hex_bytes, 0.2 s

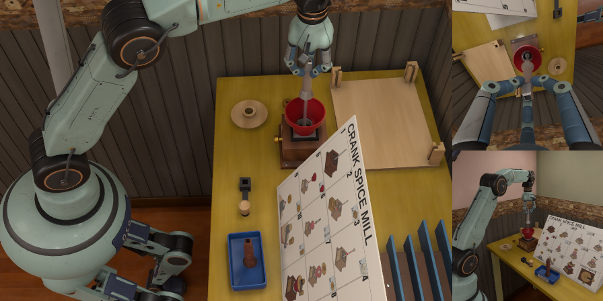R 112 832 811, -1 100 0, -71 -1 70, 14, tips 0 -14 146, 12 7 146, -14 8 147. Base. Camera 1925, -7 81 58, 100 8 0

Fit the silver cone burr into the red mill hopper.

7FD7FE831800800800FFF800800800800800800800800800800800800
